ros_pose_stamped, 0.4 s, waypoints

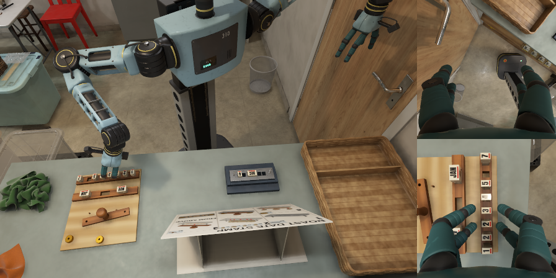R 158 -533 75, -19 -37 -91, -89 46 0, 35, tips 19 -26 131, 19 26 131, -19 25 131, -19 -26 130. L 402 411 348, 0 0 -100, 0 -100 0, 112, tips 19 66 131, 19 -66 131, -19 -66 131, -19 66 131. Base. Camera 775 -439 863, -53 30 -80, 55 84 -5
right_pose: {position: {x: 0.1581, y: -0.5330, z: 0.0754}, orientation: {x: 0.506, y: -0.835, z: 0.112, w: 0.184}}
right_gripper: {position: 0.0353}
right_thumb: {thumb_x: 0.0186, thumb_y: -0.0255, thumb_z: 0.1309}
right_index: {index_x: 0.0186, index_y: 0.0260, index_z: 0.1309}
right_middle: {middle_x: -0.0186, middle_y: 0.0253, middle_z: 0.1309}
right_ring: {ring_x: -0.0186, ring_y: -0.0261, ring_z: 0.1305}
left_pose: {position: {x: 0.4018, y: 0.4109, z: 0.3477}, orientation: {x: 1.000, y: 0.000, z: -0.001, w: 0.000}}
left_gripper: {position: 0.1117}
left_thumb: {thumb_x: 0.0186, thumb_y: 0.0661, thumb_z: 0.1310}
left_index: {index_x: 0.0186, index_y: -0.0661, index_z: 0.1310}
left_middle: {middle_x: -0.0186, middle_y: -0.0661, middle_z: 0.1310}
left_ring: {ring_x: -0.0186, ring_y: 0.0661, ring_z: 0.1310}
base: {forward: 0.0000, left: 0.0000, turn_left: 0.000}

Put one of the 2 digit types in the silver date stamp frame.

right_pose: {position: {x: 0.1582, y: -0.5337, z: 0.0505}, orientation: {x: 0.506, y: -0.835, z: 0.112, w: 0.184}}
right_gripper: {position: 0.0355}
right_thumb: {thumb_x: 0.0186, thumb_y: -0.0256, thumb_z: 0.1311}
right_index: {index_x: 0.0186, index_y: 0.0262, index_z: 0.1311}
right_middle: {middle_x: -0.0186, middle_y: 0.0256, middle_z: 0.1310}
right_ring: {ring_x: -0.0186, ring_y: -0.0251, ring_z: 0.1305}
left_pose: {position: {x: 0.4017, y: 0.4108, z: 0.3477}, orientation: {x: 1.000, y: 0.000, z: -0.001, w: 0.000}}
